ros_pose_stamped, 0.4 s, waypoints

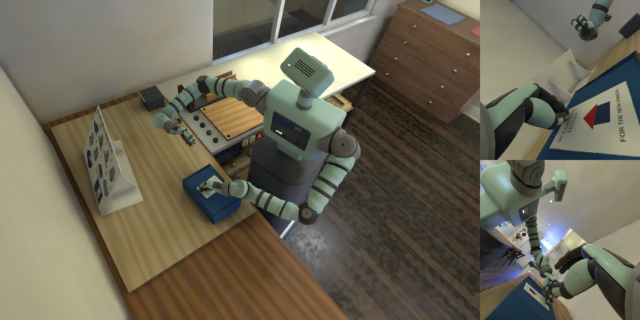R 335 -370 985, 1 82 -58, 4 58 81, 29, tips 13 19 105, 17 60 105, 3 61 105. L 449 -187 903, 27 -51 -82, -40 71 -58, 0, tips 13 -39 103, 18 -45 106, 4 -42 106. Base. Camera 948 311 2050, -52 -33 -79, -63 77 9
right_pose: {position: {x: 0.3346, y: -0.3696, z: 0.9853}, orientation: {x: -0.021, y: -0.888, z: -0.459, w: 0.004}}
right_gripper: {position: 0.0293}
right_thumb: {thumb_x: 0.0126, thumb_y: 0.0187, thumb_z: 0.1049}
right_index: {index_x: 0.0174, index_y: 0.0602, index_z: 0.1054}
right_middle: {middle_x: 0.0033, middle_y: 0.0611, middle_z: 0.1053}
left_pose: {position: {x: 0.4488, y: -0.1865, z: 0.9026}, orientation: {x: -0.238, y: 0.923, z: -0.293, w: 0.073}}
left_gripper: {position: 0.0000}
left_thumb: {thumb_x: 0.0125, thumb_y: -0.0391, thumb_z: 0.1026}
left_index: {index_x: 0.0176, index_y: -0.0448, index_z: 0.1055}
left_middle: {middle_x: 0.0039, middle_y: -0.0416, middle_z: 0.1056}
base: {forward: 0.0000, left: 0.0000, turn_left: 0.000}

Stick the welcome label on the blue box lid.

right_pose: {position: {x: 0.3348, y: -0.3685, z: 0.9852}, orientation: {x: -0.024, y: -0.888, z: -0.460, w: 0.005}}
right_gripper: {position: 0.0295}
right_thumb: {thumb_x: 0.0127, thumb_y: 0.0184, thumb_z: 0.1049}
right_index: {index_x: 0.0174, index_y: 0.0601, index_z: 0.1054}
right_middle: {middle_x: 0.0033, middle_y: 0.0605, middle_z: 0.1053}
left_pose: {position: {x: 0.4496, y: -0.1537, z: 0.9002}, orientation: {x: -0.242, y: 0.923, z: -0.290, w: 0.075}}
left_thumb: {thumb_x: 0.0133, thumb_y: -0.0422, thumb_z: 0.1016}
left_index: {index_x: 0.0173, index_y: -0.0387, index_z: 0.1032}
left_middle: {middle_x: 0.0033, middle_y: -0.0375, middle_z: 0.1037}
base: {forward: 0.0004, left: 0.0002, turn_left: 0.001}
